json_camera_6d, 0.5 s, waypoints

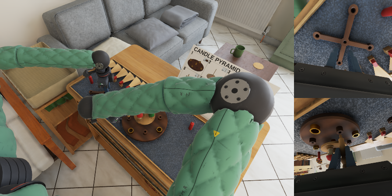R -94 62 836, 56 12 82, -57 -65 49, 14. L -218 -47 992, -1 61 79, 6 -79 61, 27. Camera 1566, 2 -61 -79
{"right": {"position": [-0.094, 0.062, 0.836], "rotation": [-0.595, 0.747, 0.297, -0.573, -0.653, 0.495], "gripper": 0.014}, "left": {"position": [-0.218, -0.047, 0.992], "rotation": [-0.998, -0.053, 0.024, 0.057, -0.788, 0.613], "gripper": 0.027}}

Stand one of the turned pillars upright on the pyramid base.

{"right": {"position": [-0.094, 0.066, 0.842], "rotation": [-0.593, 0.746, 0.304, -0.573, -0.655, 0.492], "gripper": 0.000}, "left": {"position": [-0.218, -0.047, 0.992], "rotation": [-0.998, -0.053, 0.024, 0.057, -0.788, 0.613], "gripper": 0.027}}
